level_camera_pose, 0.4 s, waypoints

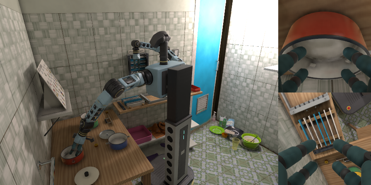R -38 367 1574, 0 100 -1, 8 -1 -100, 22, tips 19 -19 131, 19 19 131, -19 19 131, -19 -19 131. L -466 753 910, -49 87 -7, 14 0 -99, 50, tips 18 33 131, 19 -33 131, -19 -33 131, -19 33 131. Base. Camera 817, -2 37 93, 100 5 0
R491592643500600499508499400022t500500500i500500500m500500500r500500500 L384688477451587493514500401050t500500500i500500500m500500500r500500500 B500500500

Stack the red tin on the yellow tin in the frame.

Rt500499500m500499500 L382692477451587493514500401050
